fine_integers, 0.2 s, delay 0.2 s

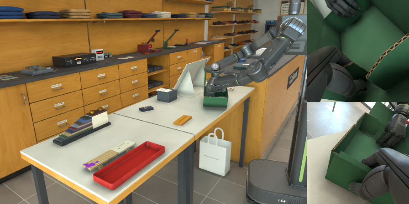R 483 -96 844, -21 -3 -98, -5 100 -2, 4, tips 13 31 103, 19 47 105, 3 48 104, -10 51 101, -23 51 91. L 514 130 815, 1 -3 -100, -29 96 -3, 0, tips 11 -32 103, 17 -42 105, 4 -41 104, -10 -40 101, -23 -40 91. Base. Camera 298 1811 1372, 34 -89 -31, -94 -35 -3
48341,-9621,84374,778,-29316,347,358,1298,3123,10300,1868,4656,10482,343,4827,10372,-982,5058,10108,-2278,5057,9131,51366,13040,81547,-4655,30969,-529,0,1113,-3227,10344,1727,-4166,10533,376,-4107,10401,-988,-4038,10130,-2260,-3967,9134,0,0,0

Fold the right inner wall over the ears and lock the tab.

48391,-9374,83623,778,-29315,328,48,1547,5569,9101,1672,3312,9825,359,4371,10159,-992,4838,10111,-2301,4961,9085,51192,13057,80944,-4633,31089,-462,15,1900,-7207,7642,1526,-1726,9111,433,-3021,9782,-971,-3735,9999,-2371,-3948,9128,2,0,-2
